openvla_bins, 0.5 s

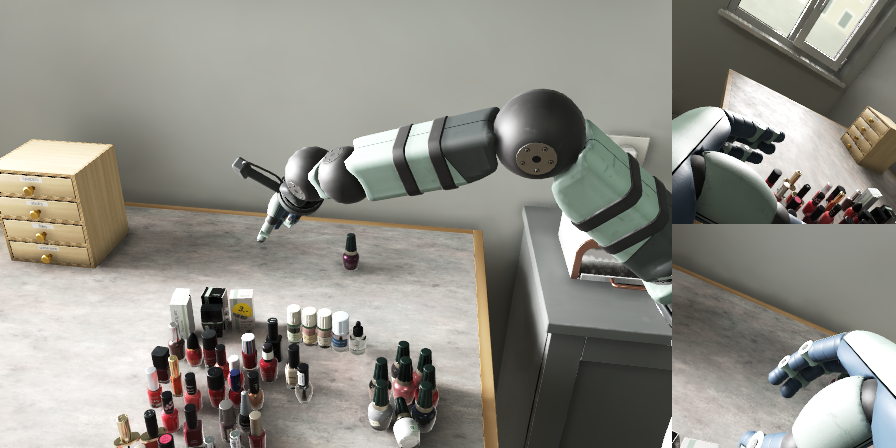R -105 6 973, -50 70 51, 25 -46 86, 38, tips 13 14 104, 20 65 105, 5 65 105, -8 34 56. L -75 209 528, -5 -34 94, 100 -7 3, 81, tips 13 10 103, 18 -89 104, 3 -89 105, -11 -90 102. Camera 665, 0 -88 -48

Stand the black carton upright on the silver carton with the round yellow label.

67 170 148 118 111 101 122 128 128 128 128 128 128 128 128 128 128 128 128 128 128 128 128 128 128 255 128 128 128 128 128 128 128 128 128 128 128 128
